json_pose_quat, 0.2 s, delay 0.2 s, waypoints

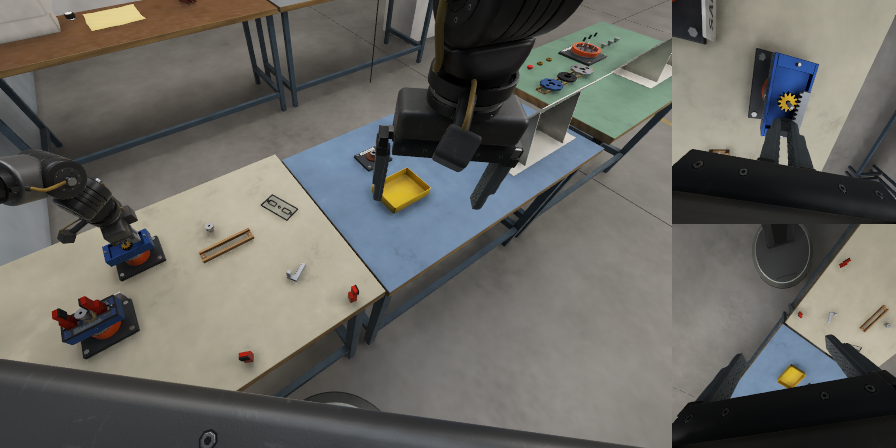R 379 -75 493, 0 0 -100, 0 100 0, 110. L 500 607 102, 18 16 -97, 75 62 24, 11. Camera 123 9 763, 59 7 -81, 12 -99 0
{"right": {"position": [0.379, -0.075, 0.493], "rotation": [0.000, 0.000, -1.000, 0.000], "gripper": 0.110}, "left": {"position": [0.500, 0.607, 0.102], "rotation": [0.049, 0.421, 0.899, 0.110], "gripper": 0.011}}

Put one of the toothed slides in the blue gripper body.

{"right": {"position": [0.379, -0.074, 0.493], "rotation": [0.000, 0.001, -1.000, 0.000]}, "left": {"position": [0.498, 0.606, 0.100], "rotation": [0.050, 0.421, 0.899, 0.111], "gripper": 0.000}}
